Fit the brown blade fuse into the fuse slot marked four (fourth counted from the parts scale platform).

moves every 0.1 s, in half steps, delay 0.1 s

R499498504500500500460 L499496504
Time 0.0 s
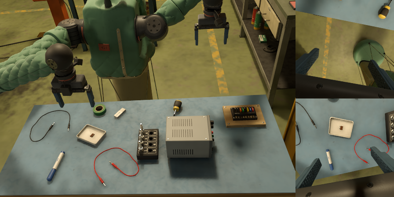C542 R417682440500600500600500491110e314681490 L553677519500600500400500509110e601623636

R497500508500516500460e494478506
R497508516500540500460e476442519
R495510521498556499460e465412532
R494512523498560499460e468402537 L497496503
R495512521501560498468e476426532
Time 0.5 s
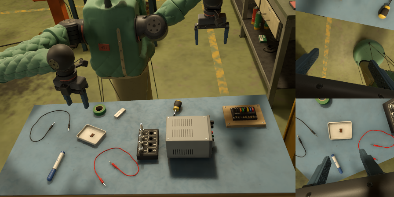C542 R417685443499600500591500458043e307664496 L553677519500600500400500509110e601623636

R495512521501562498500e484460520
R495516520501562498500
R495516521500562500500
R495514521500560500500
R494512523498560499500
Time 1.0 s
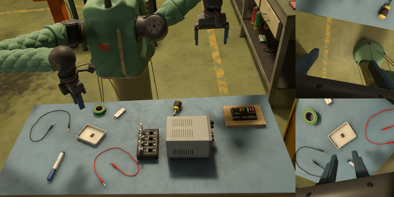C542 R415690449500600500550500413032e303658500 L553677519500600500400500509110e601623636

R496518522498560499500
R497528520500562500500e492498506
R496542518501562498500e492502504
R495554515501562498500
R495572515500560500500
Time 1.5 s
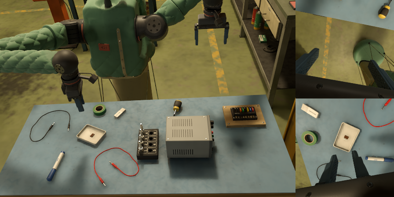C542 R415701453500600500496500400032e299658503 L553677519500600500400500509110e601623636

R496586511500558500500
R498590512500554500500
R497582509500548500500e498530493 L499498502
R499564508500538500500e500522494
R498548506500528500500
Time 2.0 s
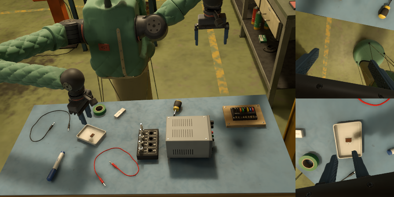C542 R415721455500600500457500410032e298665502 L553677519500600500400500509110e601623636

R498528506500516500500
R497510503498506499500
hold
hold
hold
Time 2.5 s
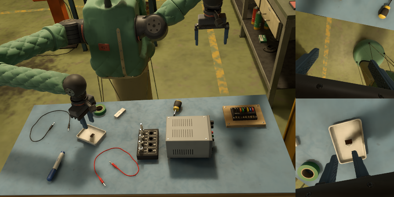C542 R415725455500600500451499413032e297667502 L553677519500600500400500509110e601623636

hold
hold
R497494503
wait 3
R497520490501504498500
R497542480501508498500
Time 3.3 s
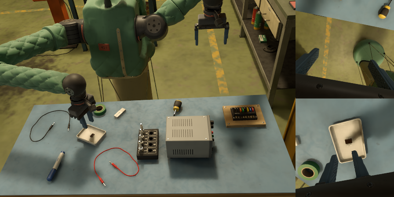C542 R414724455500600500451499413032e297667502 L553677519500600500400500509110e601623636

R497550480
R498544489
R499532497500502500500
R499522502
R499510504
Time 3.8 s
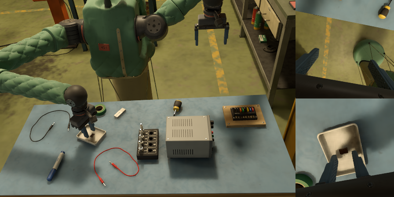C542 R414736451500600501447501415032e298673500 L553677519500600500400500509110e601623636

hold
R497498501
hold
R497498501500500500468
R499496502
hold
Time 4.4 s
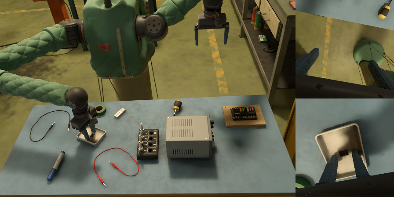C542 R414737452500600501447501415019e298674500 L553677519500600500400500509110e601623636

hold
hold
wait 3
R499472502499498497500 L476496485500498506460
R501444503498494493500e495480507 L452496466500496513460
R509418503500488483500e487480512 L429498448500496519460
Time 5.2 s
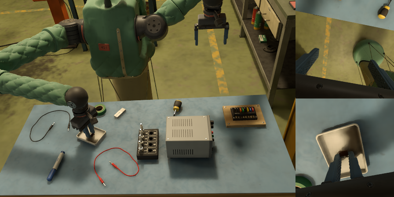C542 R414733452501600500448501415017e297671501 L550677516497600500400497508108e602623631

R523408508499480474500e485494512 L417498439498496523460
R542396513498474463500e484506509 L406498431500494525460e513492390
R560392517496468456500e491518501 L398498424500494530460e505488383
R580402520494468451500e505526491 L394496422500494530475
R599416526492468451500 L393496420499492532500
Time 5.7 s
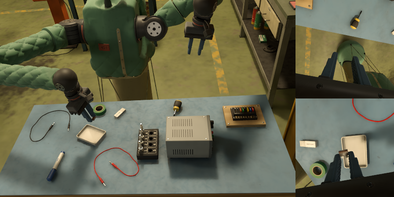C542 R425709454530595501470511405017e294672503 L527677498476597500403476503017e604619605

R615432530489470452500 L393496420498492531500
R624446533489472454500 L391496417499492534500e481486385
R618466531487476457500 L393494420499494532500e473484389
R611480528488480462500 L393496420498494531500e472488388
R593492524490486469500 L397508432496494528500e475498398
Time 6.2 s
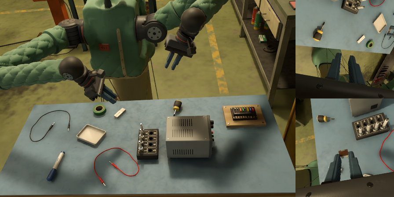C542 R457695461566575505499507400017e304683495 L497677474449586498414449497018e598615578

R581496524490488473500 L403520445497494527500e479506403
R559498519492490480500 L422534468500494519500e496532416
R543496515495492485500 L438540484500496513500e512554424
R523498508496496492500 L459538496499498510500e519560439
L470528502e515548452
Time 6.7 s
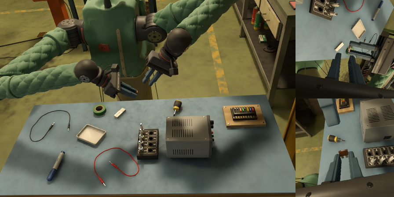C542 R471695465576565506508500400017e311690490 L480685465438578496422438494018e598623560

R499498504 L482514504e507530468
Le501514479
R497496503
hold
hold
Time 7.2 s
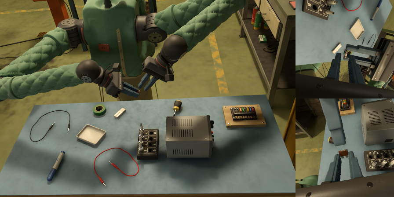C542 R471694465576564506508500400017e311690491 L477688466436577495423436494018e600626558

hold
L497496503
L496494505
hold
hold
hold
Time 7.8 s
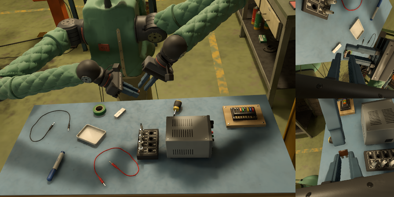C542 R472694465576564506508500400017e311690490 L477688466436577495423436494018e600626558

L489506500500498494500e487498476
L479514499498498489500e478492465
L477516500500500489500e478490465
L483512500
L493506502
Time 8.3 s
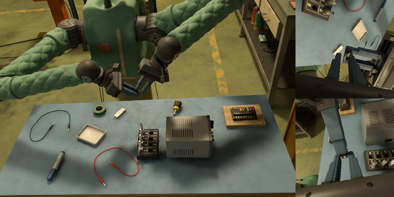C542 R471695465576564506508500400017e311691490 L473691465441581495420441494018e596624554

L497500503
L499496504498498499482
hold
L497496503500500500500
hold
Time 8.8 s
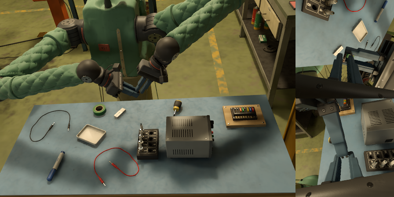C542 R471694465576564506508500400017e311690491 L473692465441581494420441494004e596624554

hold
hold
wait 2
R499498502500500500519
hold
hold
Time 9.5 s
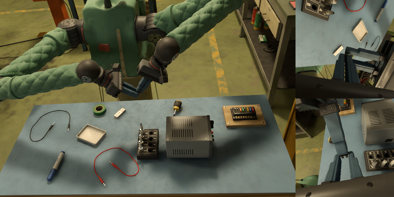C542 R472695465576564506508500400035e311691490 L473692465441581494420441494004e596624554

L499498502
R492492504 L509490503
R482484502 L528474504499500497500
R470472500 L556470505500502494500
R460462501 L582482503500502487500
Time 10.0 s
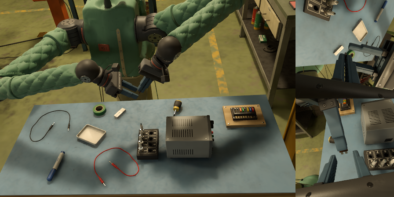C542 R470693465576564506508500400036e309690491 L477689465442581494419442494004e599626558

R449456499 L604498500500502483500
R442450496 L619506499501504479500
R444452497 L627510500502504475500
R448456498 L632512500500504475500
R458464500 L633512500500506475500
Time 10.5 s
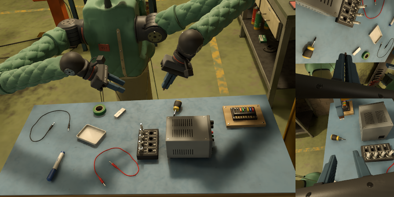C542 R456682464576564506508500400036e300687497 L506690465455589496411455496004e609636569

R468470499 L631512502500506475500
R479480499 L632510500500504475500
L632510500500504475500
L632510500501504473500
L633512500501504473500
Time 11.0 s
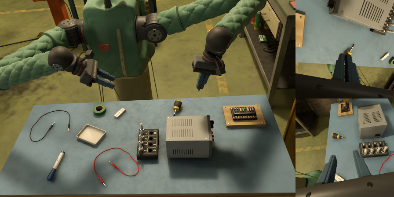C542 R451677463576564506508500400036e297686498 L541693465474596498403474500004e616647578

R497496503 L627524500502504475500
L620542502502504477500e511528510
L606560501501504479500
L584572502500502483500
L565576502500502487500
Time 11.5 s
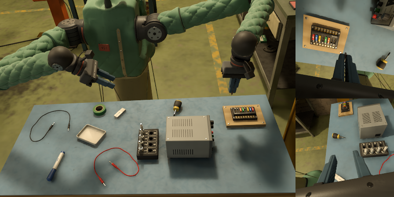C542 R451677463576564506508500400036e297686499 L571704464492600500400492503004e620658583

L552570503500502489500
L539554503499502491500
L528540504500500494500
L518524504499500496500
L507510505
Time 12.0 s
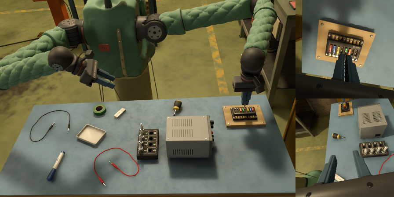C542 R451677463576564506508500400036e297686499 L582720464499600500400499504004e622666584

hold
hold
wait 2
L500496506
hold
hold
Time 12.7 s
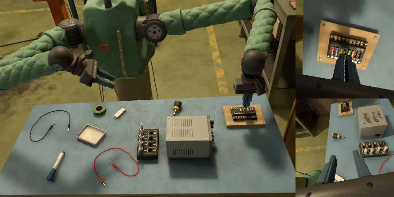C542 R451677463576565506508500400036e297686498 L582721464500600500400500504004e622666585

hold
L499500504502500501500
L499506502501500503500
L499510502
L501508504
L500506506
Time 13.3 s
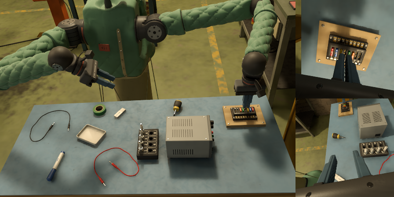C542 R451677463576565506508500400036e297686498 L583723464498600500400498504004e623668584

L498506506
L499508504
L499508504
L501508504
L500508506
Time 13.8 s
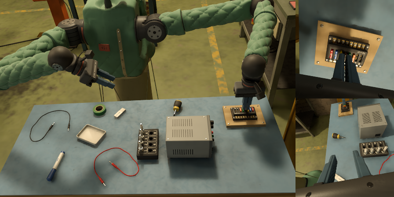C542 R451677463576564506508500400036e297686498 L583726463498600500400498504004e623669584

hold
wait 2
L498500506
L498496506500500500514
L498496506500500500510
hold
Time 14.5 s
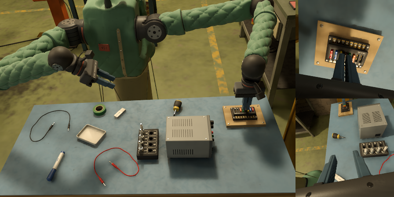C542 R451677463576565506508500400036e297686498 L583726463498600500400498504010e623669584

hold
L501494504
L501488504501500498500e496492486
L499482504501500496500
L499484504
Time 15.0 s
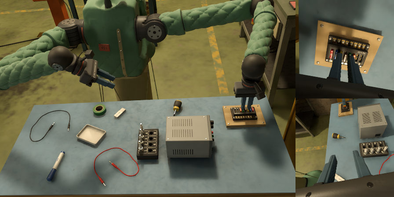C542 R451677463576565506508500400036e297686499 L583725464499600501400499504014e622667584

hold
L501496504498500499500
hold
L498496506500500500486
hold
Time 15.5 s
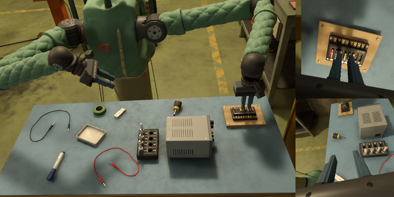C542 R451677463576565506508500400036e297686499 L583724463500600500400500504014e622667584

hold
L501496504
L501498504
L501504504
L500510506
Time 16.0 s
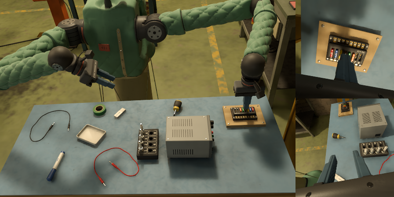C542 R451677463576564506508500400036e297686499 L583724463500600500400500504000e622667584

L498514506
L498516506
L500524506
L501528504
hold
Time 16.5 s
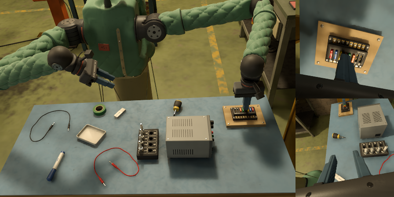C542 R450677463576564506508500400036e298686498 L583726463500600500400500504000e623668584

hold
hold
L500496506
L500472506500500500540
L498442506500500500540
L495416507500500500540
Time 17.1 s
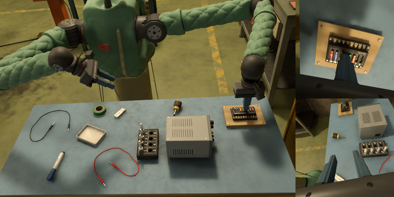C542 R451677463576565506508500400036e298686498 L583724463500600500400500504000e622666584

L495410507498500499540
L496416505500500500540
L499432504500500500540
L501444503500500500540
L501466504500500500528
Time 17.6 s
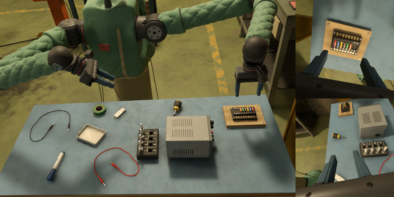C542 R451677463576564506508500400036e297686498 L582703464500600500400500504102e620658584

L499484504
hold
hold
L499496504
hold
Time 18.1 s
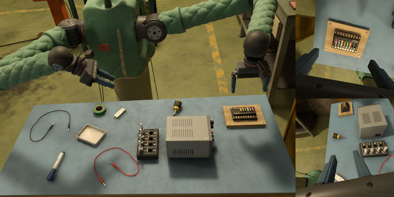C542 R451677463576565506508500400036e297686498 L582701464500600500400500504110e620656584

hold
hold
hold
hold
hold
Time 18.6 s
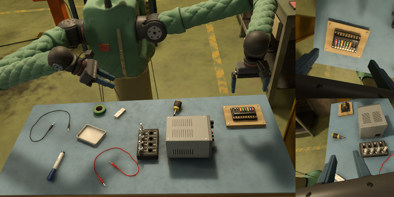C542 R451677463576565506508500400036e297686499 L582701464500600500400500504110e620656584

done
